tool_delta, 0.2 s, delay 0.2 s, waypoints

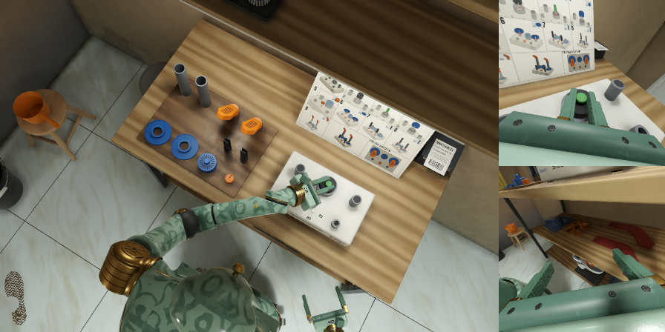R 254 1564 16, -20 37 90, 97 -5 24, 110. L 259 1349 364, 85 38 37, 40 1 -92, 20. Base. Camera 2266, 0 95 30, 100 0 0

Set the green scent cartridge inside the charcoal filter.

R500500500 L500500500500500499518 B500500499
